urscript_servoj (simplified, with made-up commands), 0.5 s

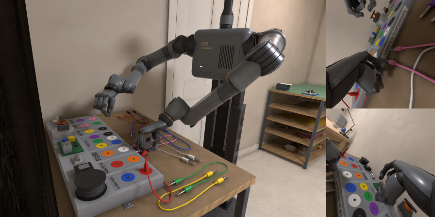R joints 4 68 -29 110 37 -9 25, 595 -277 137, 44 24 -86, 77 39 51, 9, tips 17 28 108, 26 64 109, 6 44 75, -13 40 67. L joints 78 26 -117 91 6 -47 93, 562 -74 23, 34 15 -93, -72 68 -16, 0, tips 15 -38 106, 24 -51 108, 6 -44 66, -13 -41 58. Torso joints 751. Base. Camera 1086 384 408, -78 -56 -28, -60 80 4
right: servoj([0.0658, 1.1858, -0.5088, 1.9264, 0.6430, -0.1645, 0.4393])
right: rq_move(231)
right: set_thumb([0.017, 0.028, 0.108])
right: set_index([0.026, 0.064, 0.109])
right: set_middle([0.006, 0.044, 0.075])
right: set_ring([-0.013, 0.040, 0.067])
left: servoj([1.3698, 0.4508, -2.0425, 1.5853, 0.0988, -0.8222, 1.6185])
left: rq_move(255)
left: set_thumb([0.015, -0.038, 0.106])
left: set_index([0.024, -0.051, 0.108])
left: set_middle([0.006, -0.044, 0.066])
left: set_ring([-0.013, -0.041, 0.058])
set_torso([0.751])
set_base([0.000, 0.000, 0.0000])

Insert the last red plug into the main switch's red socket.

right: servoj([0.0652, 1.1885, -0.5069, 1.9294, 0.6434, -0.1666, 0.4409])
right: set_thumb([0.017, 0.028, 0.107])
right: set_index([0.025, 0.064, 0.109])
left: servoj([1.4189, 0.4681, -2.0529, 1.6323, 0.1300, -0.8307, 1.6223])
left: rq_move(254)
left: set_thumb([0.020, -0.052, 0.099])
left: set_index([0.023, -0.037, 0.097])
left: set_middle([0.006, -0.045, 0.064])
set_torso([0.750])
set_base([0.000, 0.000, -0.0002])
